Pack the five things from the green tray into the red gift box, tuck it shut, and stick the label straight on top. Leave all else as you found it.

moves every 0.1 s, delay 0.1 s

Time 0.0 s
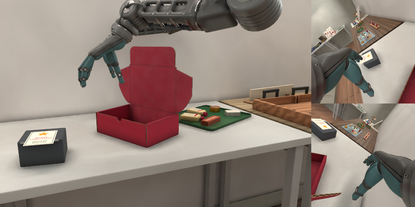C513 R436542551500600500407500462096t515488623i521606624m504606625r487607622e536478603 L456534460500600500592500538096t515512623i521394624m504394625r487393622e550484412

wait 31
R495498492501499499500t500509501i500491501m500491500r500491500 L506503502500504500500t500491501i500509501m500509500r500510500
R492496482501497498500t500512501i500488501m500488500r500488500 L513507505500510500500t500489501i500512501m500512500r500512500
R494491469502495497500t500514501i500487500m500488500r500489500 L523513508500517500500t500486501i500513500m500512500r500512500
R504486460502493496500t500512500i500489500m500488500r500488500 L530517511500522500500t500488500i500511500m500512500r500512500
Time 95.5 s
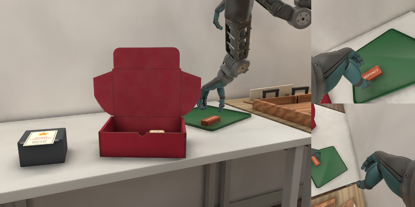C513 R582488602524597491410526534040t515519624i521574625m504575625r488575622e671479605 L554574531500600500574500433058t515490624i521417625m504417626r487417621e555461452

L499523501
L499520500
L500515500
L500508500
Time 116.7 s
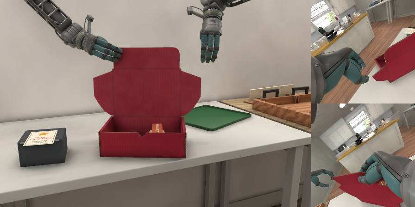C513 R465513491593537494494499400009t515535625i521558626m504559626r488560622e362432519 L537519486490599499509502600030t515475624i521431626m504431625r488430622e610444457

Rt500505500i500494500m500494500r500494500
Rt500505500m500494500r500494500
Rt500503499i500496499m500499500r500493500
R500500496505500500500t501513495i499492497m500498498r500497499
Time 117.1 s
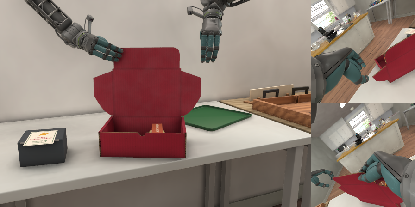C513 R465513491593537494494499400000t515538625i521553626m504553626r487553623e362432519 L537519486490599499509502600030t515475624i521431626m504431625r488430622e610444457

R500500492510500499500t503523489i499488494m500496496r501495498
R499501486516500499500t503527487i499486493m500494496r501494497
R498502483521500499500t503526488r501494497
R498503480525500498500
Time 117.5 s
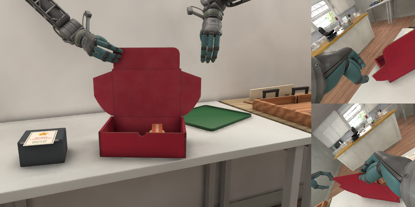C513 R465514488593537500494515401000t515539624i523551625m504553624r487553623e361430519 L537519486490599499509502600030t515475624i521431626m504431625r488430622e610444457

R498504481526500498500t503526489m501495498
R498506481525500498500i496488495
R498508482525500499500
R498510483526500499500
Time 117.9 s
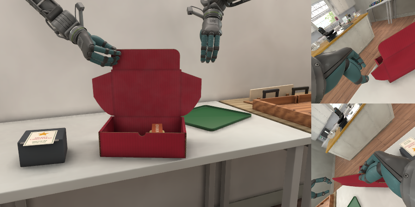C513 R464515480594532513495548413000t515538625i521550625m504553624r487554623e359427516 L537519486490599499509502600030t515475624i521431626m504431625r488430622e610443457

R498511484526500499500
R498512485526500498500t504528488i501490496m500496498
R498514486526500498500e504516492
R498515487526500499500e505519490
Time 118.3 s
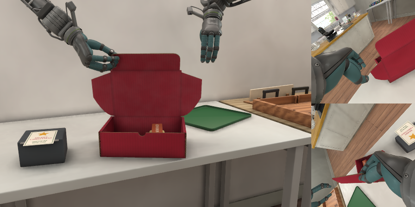C513 R464518473594524524497576435000t515537625i520549625m504552624r487554623e359430513 L537519486490599499509502600030t515475624i521431626m504431625r488430622e610444457

R499516489526500499500e505520486
R499516489525500499500
R499517489525500499500
R499517492526500499500
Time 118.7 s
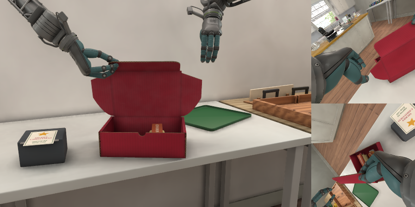C513 R463523468595512530499594466000t516538625i522549625m504552624r487553622e361438508 L537519486490599499509502600030t515475624i521431626m504431625r488430622e610444457

R500517494526500499500
R500517497525500499500
R500517500525500499500
R500516502525499499500
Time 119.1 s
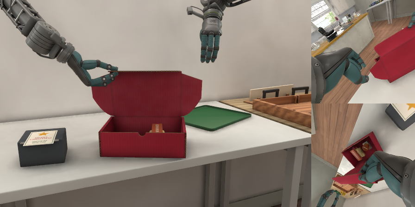C513 R463529466595499532501600502000t516538625i522550625m504552624r487553622e364446500 L537519486490599499509502600030t515475624i521431626m504431625r488430622e610444457

R500516503525499499500t502528487m500497499r501493497
R500516504525500499500
R501516506525500499500
R501515507525500499500
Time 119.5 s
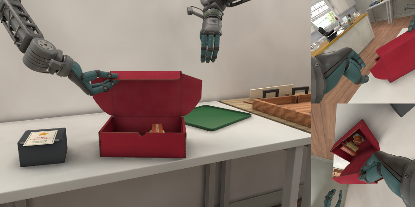C513 R463534467595486529502593537000t515538625i522550625m504552625r487552622e370454493 L537519486490599499509502600030t515475624i521431626m504431625r488430622e610444457

R501515507525500498500t502527488r502492496
R501514509525500498500
R501513510525499499500e519516484
R501510510522499499500
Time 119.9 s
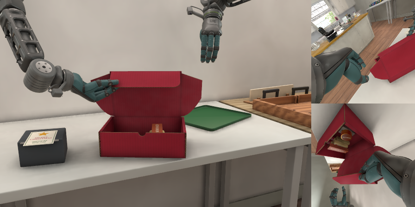C513 R463539470594474522505574567000t515538625i522550625m504552625r487552622e377461488 L537519486490599499509502600030t515475624i521431626m504431625r488430622e610444457

R500508507516500499500t502523490i498490496m500498499r501494497
R500503505505500500500t501510497i499496499m500499500r500498499
R500498501492499501500t500499500i500501500m500501500r500501500
R500493498481499502500t500497500i501503500m500503500r500503500
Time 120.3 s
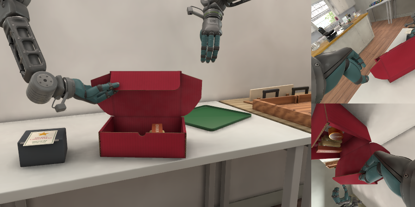C513 R463540472594470518505563578000t515538625i521551626m504553625r487553622e382465485 L537519486490599499509502600030t515475624i521431626m504431625r488430622e610444457

R500489497474500502500t501496500i501506500m500505500r500505500
R500486498470500502500t501489499i501518500m500513500r500512500
R499484499469500502500t501490498i500516500m500512500r501509499
R500483500469500502500t501492498r501509499
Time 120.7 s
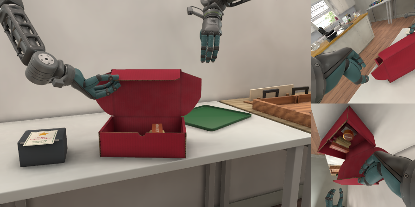C513 R464536472594481528503587549020t515526625i522560626m504562625r487561622e374458490 L537519486490599499509502600030t515475624i521431626m504431625r488430622e610444457

R500483503469501502500i499504500r500505500
R500483505469501502500e482473522
R500482506469500502500t500501500
R496481506470500502500t499502500
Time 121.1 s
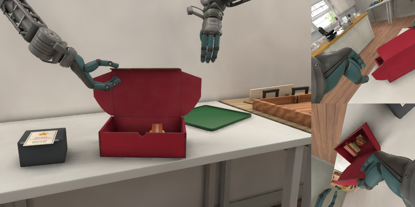C513 R463530473595498532500600507032t516521623i521567626m504567625r487568622e365448500 L537519486490599499509502600030t515475624i521431626m504431625r488430622e610444457

R491481507470500502500t499504501
R481482505473500502500t499505501
R473483501478500501500
R473487498485501501500t500502500
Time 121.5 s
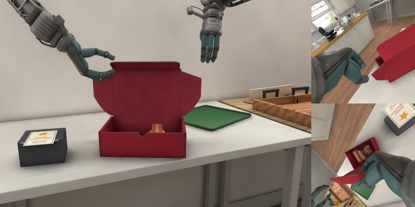C513 R458522475594513531498594467028t515525624i521568626m504567625r487568622e360435509 L537519486490599499509502600030t515475624i521431626m504431625r488430622e610444457

R479492497491501500500
R489496498496500500500
hold
R500499500
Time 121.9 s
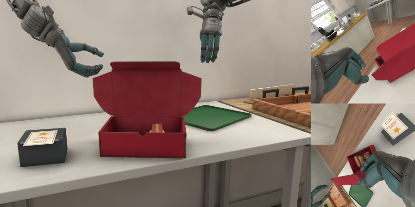C513 R451519474594517528497590456026t515526624i521568626m504567625r487568622e357426513 L537519486490599499509502600030t515475624i521431626m504431625r488430622e610444457

R500500500
Rt500498500i500502500m500502500r500502500
R499501501497499501500 L494504498502500500500
R499501503494497504500 L487508496504500500500
R497501507489495509500 L482511494505499499500
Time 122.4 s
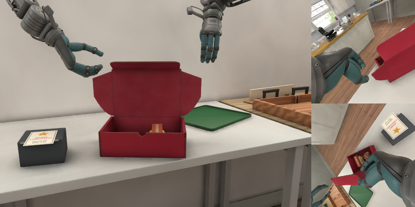C513 R451520474594518529497589454029t515525624i521569626m504569625r487569622e357425513 L536519486490599500509501600030t515476624i521431626m504431625r488430622e610444457

R495502509485493512500 L483511494505499499500
R495502510483492513500 L488507497504500500500
R496502509484492512500 L495503498
R497502508485493511500
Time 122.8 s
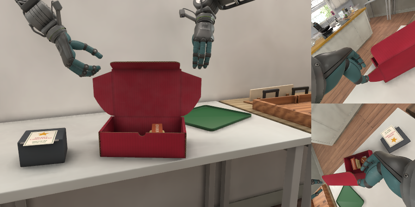C513 R448521477587537532490578438030t515524624i521569626m504569625r487570622e356421516 L530523484490599506509495599030t515476624i521431626m504431625r488430622e607447457

R497502508485493511500
R497502508486493511500
R497502508486493511500
R496502508486493511500
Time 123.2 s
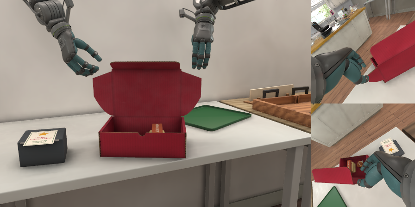C513 R447522481577556530486561422030t515524624i521569626m504569625r487570622e357418519 L529524484490599507509494599030t515476624i521431626m504431625r488430622e607447457

R496502509485493511500
R496502509485493511500
R497503510484493512500
R497503510482492513500
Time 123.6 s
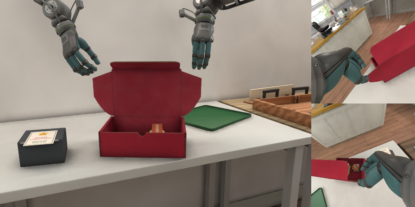C513 R445524484565573524487542410030t515524624i521570626m504569625r487570622e359416523 L529524484490599507509494599030t515476624i521431626m504431625r488430622e607447457

R497503511482491514500
R496503511482491513500
R497503509485493511500
R499502507490495507500
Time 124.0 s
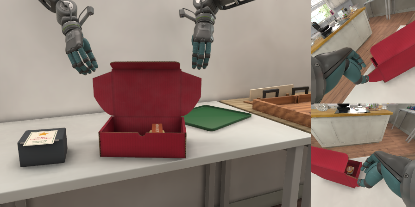C513 R443526488548587510492516402030t515524624i521570626m504569625r487570622e360416527 L529524484490599507509494599030t515476624i521431626m504431625r488430622e607447457

R500501503495498504500
hold
hold
hold
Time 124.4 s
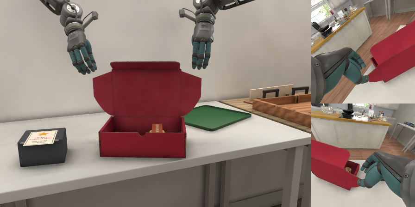C513 R442526490541591503495506400030t515524624i521570626m504569625r487570622e361417528 L529524484490599507509494599030t515476624i521431626m504431625r488430622e607447457

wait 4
R503506500 L499507500
R506512500 L498515500
R509518499 L498522501
R510520499t500505500i500494500m500496500r500495500 L498524501t500495500i500506500m500505500r500505500
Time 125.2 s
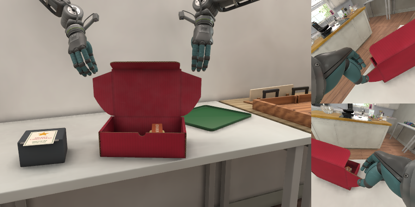C513 R443529489541591504495506400030t515524624i521570626m504569625r487570622e363420529 L529527484490599507509494599030t515476624i521431626m504431625r488430622e607448457

R509517500 L498521501
R506512501t500505500i500494499m500496500r500494500 L499515500i500506500m500505500r500505500
R504509500t500504500i500494499m500496500r500494500 L498511501t500496500i500506500m500505500r500505500
R503508500t500504500i500495500m500496500r500494500 L499509501t500496500i500506500m500505500r500505500
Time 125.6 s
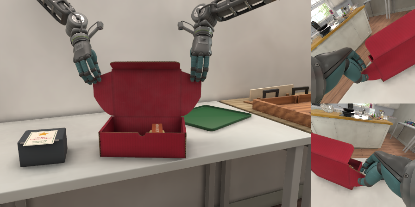C513 R447536489541591504495506400021t515529624i521564625m504565625r487565622e367426532 L528535484490599507509494599020t515471624i521437626m504436625r488435622e604451458

R502505500t500504500m500496500r500494500 L500506501t500496500i500507500m500505500r500505500
Rt500504500i500496500m500496500r500494500 L500502500t500496500i500507500m500505500r500505500
Rt500504500i500495500m500496500r500494500 Lt500496500i500507500m500505500r500505500
R500500500t500504500i500495500m500496500r500494500 Lt500495500i500505499m500506500r500505500
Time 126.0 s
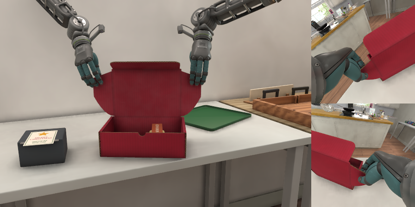C513 R447538490541591504496506400011t515534624i521558625m504560625r487557622e369428533 L528538485490599507509494599008t515466624i521444626m504442626r488441622e603452459

Rt500504500i500495500m500495500 Lt500495500m500506500r500505500
R500500500500499500500t500499500i500495500m500495500 Lt500497500r500505500
R500500498500496499500t500499500m500495500 L500500499500504501500t500493498i500507498m500501499r500507500
R500500496500492498500t500505499i500497499m501500500r500498499 L500500497500508503500t501485494i499512496m500502497
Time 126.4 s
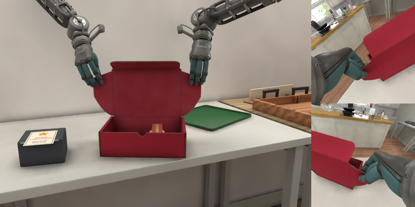C513 R447538490541591504496506400003t515536625i521553626m504554625r487552622e369428533 L528537485490599507509494599000t515463625i521447626m504448626r487448622e603452459

R500501493500487497500t501514496i500494497m501499499r501497499 L500500494501513506500t502479491i498515494m500504497r501504498
R500501492500483496500t502521492i499490495m500497497r501497499 L500500493502516508500r501504498
R500501491500482495500t503522492i499487494r501497499 L500500492502518509500t502479491i499516493
R501500492500482495500t502520492i498485493m500497498 L499500493502518508500r500501500
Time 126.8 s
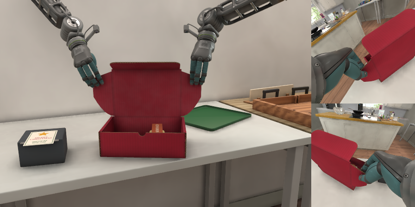C513 R448538488544589511513506401000t515538624i521552626m504552624r488550621e367428530 L528538483484598510525494597000t515462624i518448626m504450624r488452621e606450452

R502500493501484496500 L498500494503516507500i500517493
R503500494501486496500m501498500 L497500495503514507500e505495475
R503500494501487496500 L497500495503512506500i495516493m500501500r500502499
R504501495501488497500 L498499495503511505500
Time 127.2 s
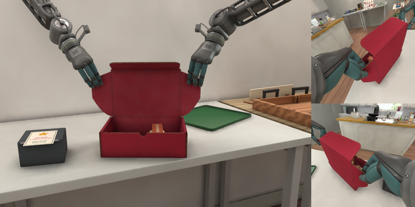C513 R448538485545587522535505407000t514539624i517552625m504551623r488548621e364429525 L527538481477596518547495588000t517463624i528450626m504451623r488453621e609448441

R503501495501490497500 L497499496503510504500
R503501496501490497500 L497500496503510504500
R503500497502490497500 L497499497503511505500
R504501496502488497500e489504460 L496499496503512505500
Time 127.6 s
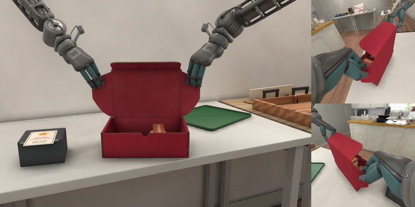C513 R449538483545584530550504413000t514538624i517552625m505551624r488547621e359431514 L526538479475594525560495580000t516464624i526450626m504451624r487454621e611446434

R505501495502486497500e491505457 L496500495504513505500t502477491i493516493r501502499
R505501495502484497500e493504455 L494500494505515506500
R506501495502483497500 L494500494506517506500
R507501494503482496500t501520492m500498499 L493501493506518506500i497514494m501500500
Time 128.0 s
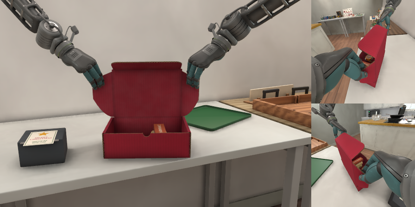C513 R450538482541582540565504424000t515538624i517552625m505550624r488547621e356432498 L525538478474590534574496567000t514464624i522451625m504451624r488453621e612443428

R508501495503481496500 L493501494507518506500
R509501495503480497500e505510464 L492501494507518505500
R509501496503481497500e507511470 L492501495507518505500t505476490i495514493
R509501496504481497500t499520492i503485494e509513475 L491501495508518504500i495515493m499499500
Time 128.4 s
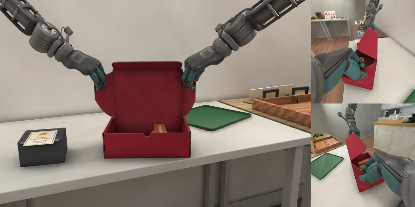C513 R452538480533579552583503444000t515538624i517552625m505550623r488547621e357435483 L523538476478585548589497546000t515464625i525451625m505450624r488453621e611441420

R509501495505481497500e512515474 L491501495509518503500
R510502495506482497500 L489502493509518503500i497513494
R509502494506482497500i499486494 L489502493510518503500i501512495m500504498
R509502493506482498500i498488495 L489503493509518503500i502511496
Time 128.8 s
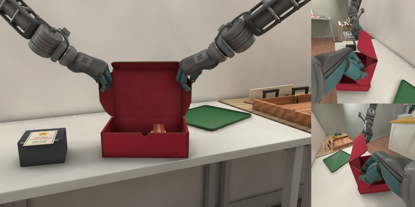C513 R454539478521574564594502467000t515538624i522552626m505550623r488547621e361440472 L520538475488577562598498521000t515463624i517451625m504449624r488453621e606444411

R510503492505481498500 L490503493507518502500e467511465
R511504491506481497500 L490504492507518501500i498515493m501502499
R510506489507482496500 L490505489508518501500i500513494
R508508487510486497500 L492508487511515501500
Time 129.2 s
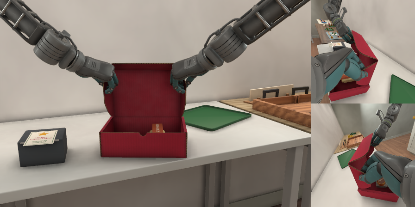C513 R457540476505568574600500493000t515538624i521552626m505550623r488548621e370446459 L517539473503570571600500496000t516463624i520450625m504451623r488454621e594448397

R506511485513491497500 L493511485514509501500t501477491i498514494
R503514483514496497500 L495512484516504500500
R502515484515499498500i499487494r500498499 L497514484516501500500
R501516485515500499500 L497515485515500499500
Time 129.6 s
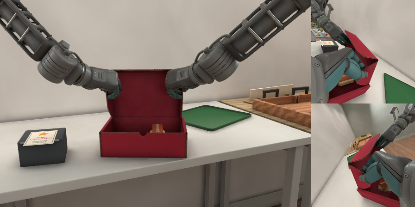C513 R458543470496554584600496507000t515538624i521552626m505550623r488548621e382454451 L516543467513556582598504481000t517463624i519450625m505451623r488454621e588454397

R501517486514500499500 L497516485515500499500i501513495
R501518487514500499500 L497517487515500499500
R500519489514501499500 L497518488515500499500
R501518491513501499500 L498517490514500499500
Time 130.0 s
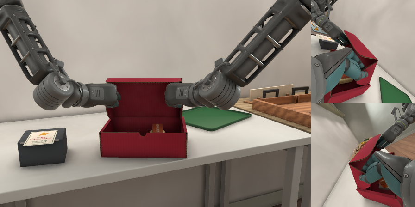C513 R458548464496536593600493507000t515538624i520552625m505550623r488548621e397463448 L515548461514537592598508482000t516463624i519450625m505451623r488454621e580461400

R501515494510500499500 L497514493511499499500
R502509497506500500500 L498508496507499499500
L498504499
Lt500476490
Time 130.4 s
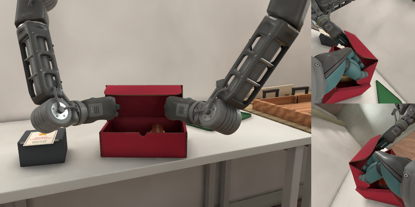C513 R458553461498522598599491505000t515538624i520552625m505551624r488548621e418470449 L515553458514522597598510484000t516463624i520450625m505451623r488454621e570468404

R502502502500500500500t499520492m500497498r500497499
R502501502
hold
hold
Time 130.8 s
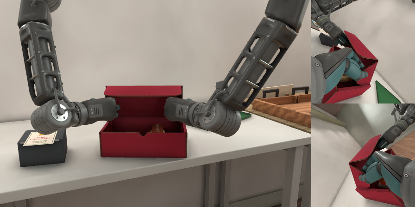C513 R458553461498521598599491504000t515538624i520551625m505550623r487548621e419470449 L515553458514521597598510484000t516463624i520451625m505451624r488453621e570469405

hold
R501502502500501501500t499514495i500491497m500498499
R500503501500503503500t500504499i500497499m500499500r500499500
R498503502500506505500t500499500i500501500m500501500r500501500
R497504502500507506500t500497500i500504500m500504500r500504500
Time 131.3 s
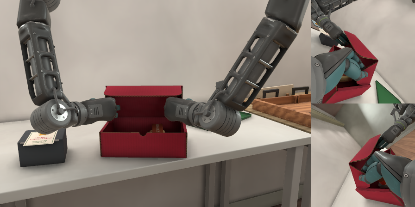C513 R458553461499521598600492503000t515537625i520552626m504551623r487548621e418470449 L515553458514521597598510484000t516463624i520451625m505451624r488453621e570469405

R497503502500506505500t499496499i499507500m500506500r500507501
R498502500500504504500t500488499i500516500m500514501r500519500
Rt500491500i501512500m500512502r500516500
R499500499500502501500t500495500m500509501
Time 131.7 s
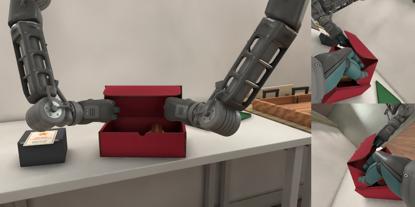C513 R457554461505521598600499495013t515531624i519560625m504558624r487557622e411469450 L514553458514521597598509484000t516463624i520450625m505451624r488453621e570469405

R499498495500506500500
R497497490500511501500m500502500
R494496482501517501500
R493494478501523501500
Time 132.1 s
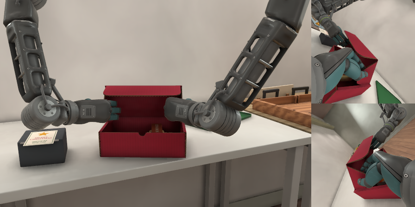C513 R457554459513521597599501487026t515526624i521567625m504567625r487568622e407468451 L515553458514521597598509484000t516463624i520450625m505451624r488454621e570469404

R487495481500528501500 Lt499476490i500512495r500503498
R480495488500529501500t500493500i500507500m500507500r500507500
R473495495499527500500t500485500i500515500m500515500r501513500
R472491498496522498500r501513500
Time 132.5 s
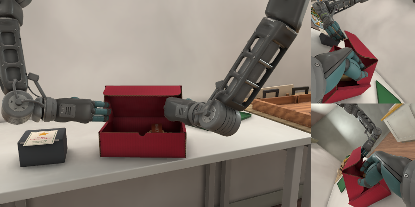C513 R453551451546521586588502453029t515525624i521569625m504569625r487569622e393466459 L514553458514521597598509484000t516463624i520451625m505451623r488454620e570469405

R479479492490507496500r500508500
R490467483484491494500 L500500500
R497460475480482493500
R497459477480480493500
